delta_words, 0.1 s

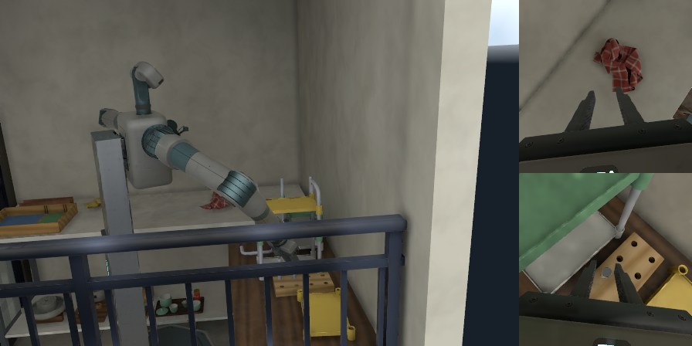R 107 896 1705, 37 87 33, 66 0 -75, 40. L -437 648 2532, 29 90 32, 75 0 -66, 46. Base. Camera 972, -1 27 96, 100 5 0

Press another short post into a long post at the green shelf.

R right 0 tipnear 1 close 40 L right 0 B500500500
